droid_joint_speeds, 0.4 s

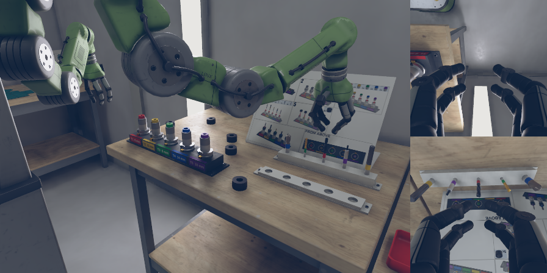R joints 20 20 35 59 143 123 29, 625 -369 145, 26 0 -97, 0 100 0, 17, tips 18 -17 146, 18 17 146, -18 17 147, -18 -17 147. L joints 47 -21 63 81 113 163 -27, 360 456 160, 14 0 -99, 0 100 0, 42, tips 18 29 146, 18 -29 146, -18 -29 147, -18 29 147. Torso joints 742. Base. Camera -162 -595 425, 68 63 -38, 66 -75 -4

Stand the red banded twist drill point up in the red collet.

[0.00, -0.01, -0.17, 0.00, 0.16, -0.28, 0.14, 0.86, 0.000, 0.000, 0.000, 0.000, 0.000, 0.000, 0.000, 0.000, 0.000, 0.000, 0.000, 0.000, 0.00, 0.00, 0.00, 0.00, 0.00, 0.00, 0.00, 0.66, 0.000, 0.000, 0.000, 0.000, 0.000, 0.000, 0.000, 0.000, 0.000, 0.000, 0.000, 0.000, 0.000, 0.000, 0.000, 0.000]
